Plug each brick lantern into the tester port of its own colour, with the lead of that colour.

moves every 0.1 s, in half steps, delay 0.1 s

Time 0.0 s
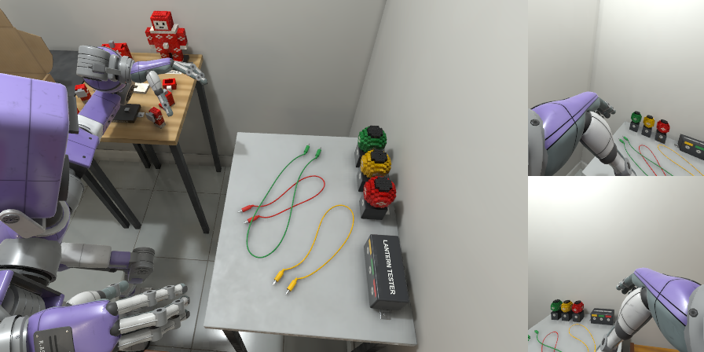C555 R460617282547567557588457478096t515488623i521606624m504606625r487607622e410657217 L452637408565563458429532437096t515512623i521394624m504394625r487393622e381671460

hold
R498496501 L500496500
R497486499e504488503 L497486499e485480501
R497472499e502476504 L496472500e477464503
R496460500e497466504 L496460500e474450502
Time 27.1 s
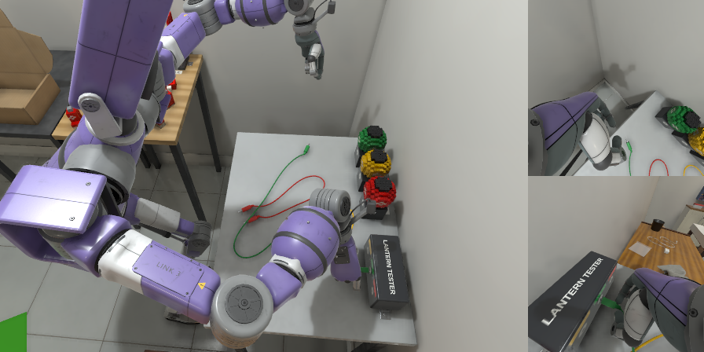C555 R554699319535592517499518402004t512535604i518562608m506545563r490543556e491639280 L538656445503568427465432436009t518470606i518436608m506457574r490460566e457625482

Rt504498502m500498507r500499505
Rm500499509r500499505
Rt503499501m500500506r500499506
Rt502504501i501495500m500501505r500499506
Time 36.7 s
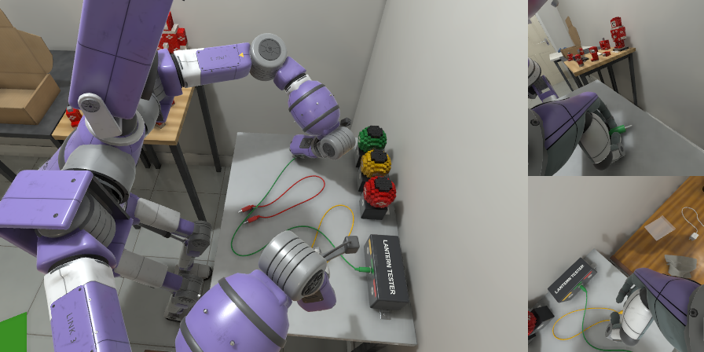C555 R528656305514568572524568431009t518529606i518564607m507543574r490540566e456621243 L533708419514594532591500459000t518465605i519443606m506457571r490460563e502629434

L500502500m500500497r500500497
Lm500500497r500500497
Lt500491496m500500497r500499497
hold
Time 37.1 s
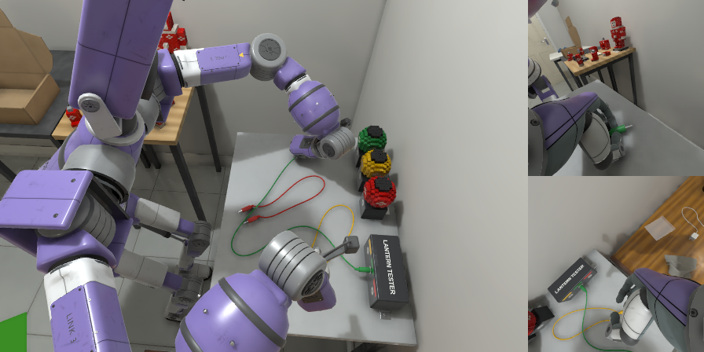C555 R528656305514568572524568431009t518529606i518564607m507543574r490540566e456621243 L533708419514594532591500459000t519465605i520443607m506456567r490459559e502629434

Li500509496m500500497r500499497
hold
L500496500
L500484500m500499498r500499499
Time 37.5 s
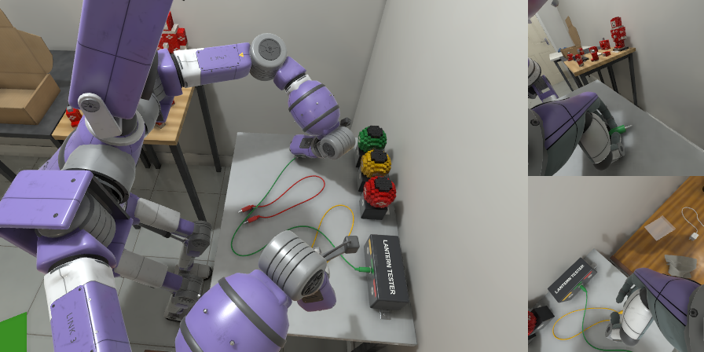C555 R528656305514568572524568431009t518529606i518564607m507543574r490540566e456621243 L533708419514594531591500459000t518465605i519443607m506456565r490458556e502629434

L500472500500502500500t501492496i502508496
L500462500497506499500t501496498i501505498r500498499
L500450500497516499500t501497499i501504499m500499499
L502434499497526499500i500504498
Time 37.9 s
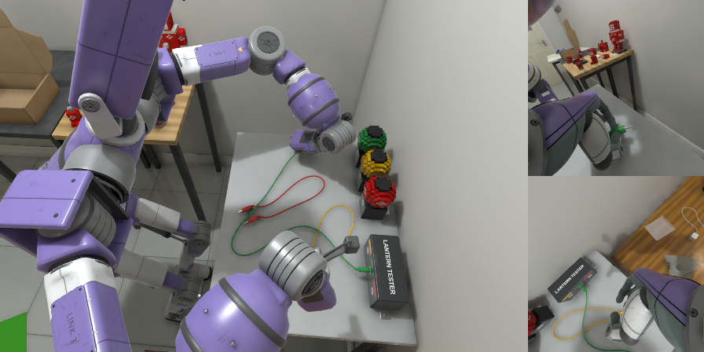C555 R528656305514568572524568431009t518529606i518564607m507543574r490540566e456621243 L533700419516594529589499454001t518465606i519443608m506455563r490456555e501624437

L507438496495536498500
L518460491494546496500t500496498
L528480488494554496500
L531494486492556497500e495478507
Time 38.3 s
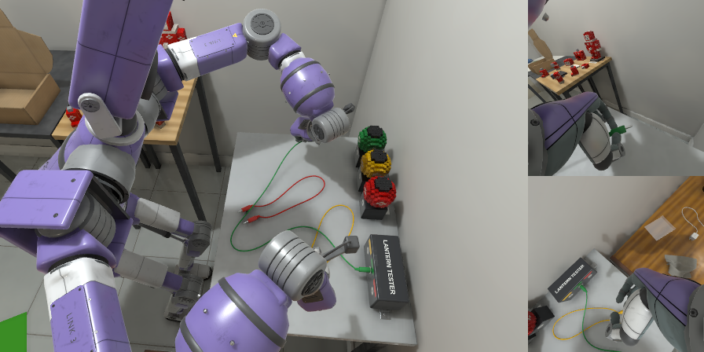C555 R528656305514568572524568431009t518529606i518564607m507543574r490540566e456621243 L537690417527595518568494427001t518465606i518443608m506455562r490456555e499617441

L530498485491558496500
L530500485493556495500
L533502486493556495500
L536504486492554497500
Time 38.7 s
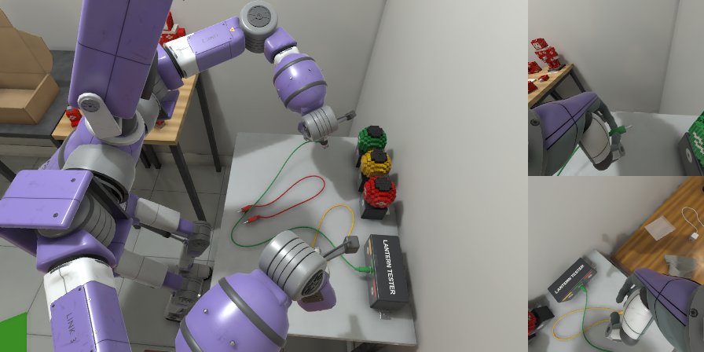C555 R528656305514568572524568431009t518529606i518564607m507543574r490540566e456621243 L544690413533594498531488406001t518465606i518443608m506455562r490456555e497614444

L538512487494546496500
L542522490494532496500
L542528494496522497500t500495498i501506497
L540528495497514499500t500493497i501507496
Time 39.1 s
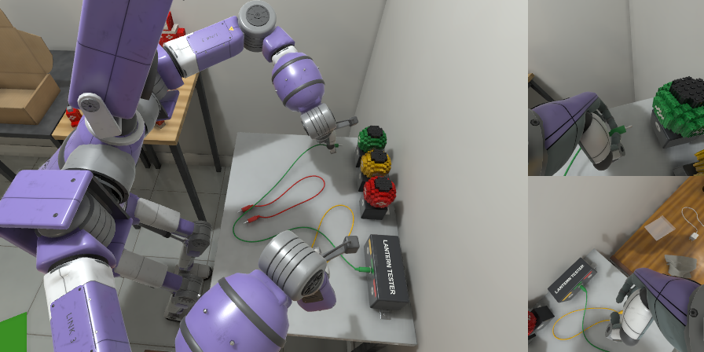C555 R528656305514568572524568431009t518529606i518564607m507543574r490540566e456621243 L553694410533593486504484401001t518465606i518443608m506455562r490456555e497616445

L534528496497510499500t501492497i502508496
R500500500502498499500 L528524497499506498500t501491496i502509495
L520518499t501493497i501507496
R500500500500500500500 L509508500500502500500t500496498i500504497
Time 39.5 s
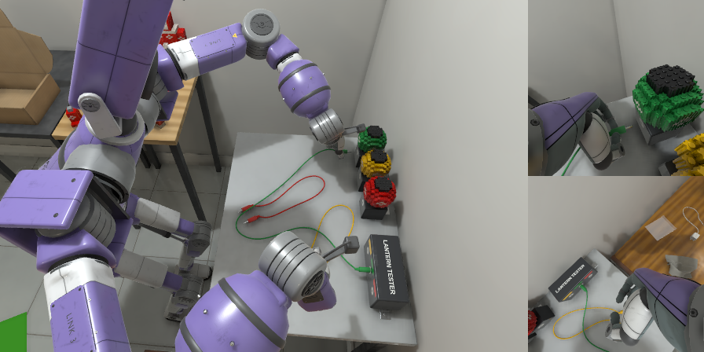C555 R528656305514568572525568431009t518529606i518564607m507543574r490540566e456621242 L559699410532593483499483402001t518465606i519444608m506455562r490456555e499619442

Lt500497499i500504498
hold
hold
L507498501499502498500t501496498
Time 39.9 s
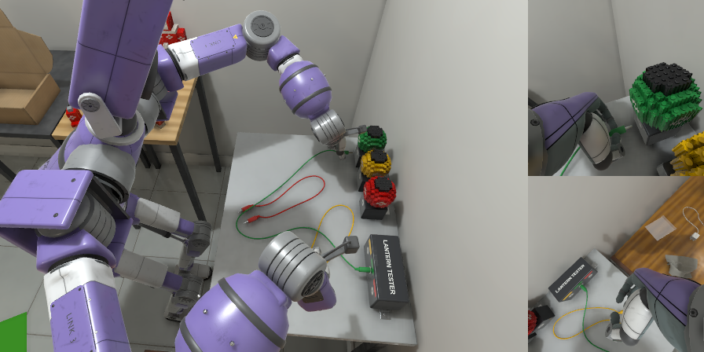C555 R528656305514568572525568431009t518529606i518564607m507543574r490540566e456621243 L559700410532593483498483402002t518466606i518443608m506455562r490456555e499619442

L517498503500504496500
L516498501
L511500499
L509500500
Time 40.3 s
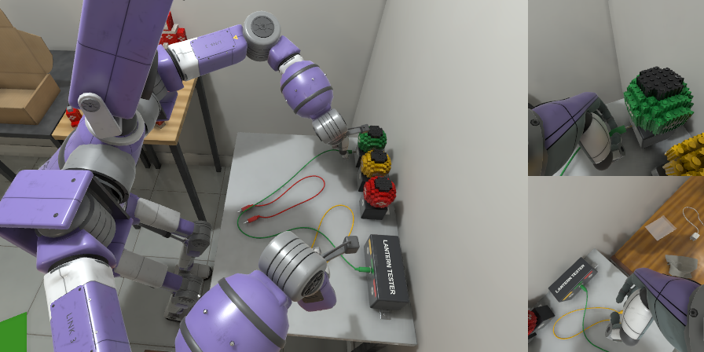C555 R528656305514568572525568431009t518529606i518564607m507543574r490540566e456621243 L563699410533593482496483402001t518466606i518443608m506455562r490456555e499620442

L509500500
hold
hold
hold
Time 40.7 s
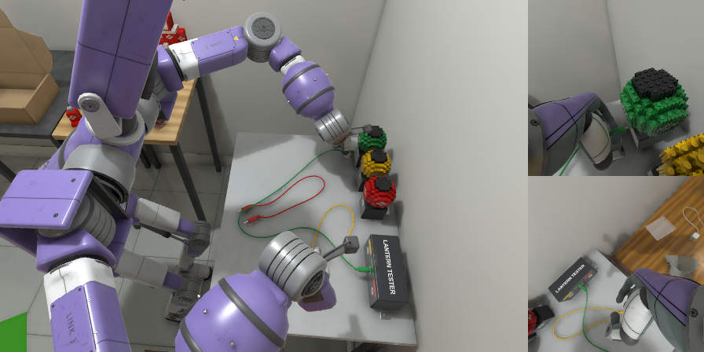C555 R528656305514568572525568431009t518529606i518564607m507543574r490540566e456621243 L564699410533593482496483402001t518466606i518443608m506455562r490456555e499620441

L504500500t501493497i502507496m500501501r500501501
L508500498t501488494i502511493
L512500496t502486493i503513492m500500501
L514500497t502484491i503515490
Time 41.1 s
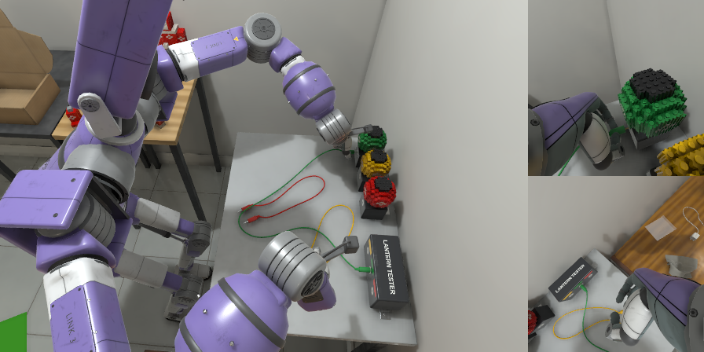C555 R527656305514568572525568431009t518529606i518564607m507543574r490540566e456621243 L565699410533593483496483402000t518465605i519444607m506455563r490457556e500620440

L515500499t503481489i504518488
L514498497t504479487i505520486m500500499
L517498498t504477485i505522483
L519498497t505475483i506524481
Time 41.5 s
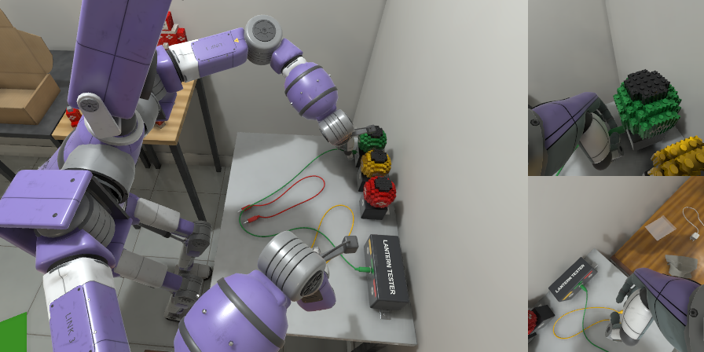C555 R527656305514568572525568431009t518529606i518564607m507543574r490540566e456621243 L566699410533593483496483402000t516464605i519444607m506455563r490457556e500621439

L523498497
L521498496t506475482
Lt506475482
hold
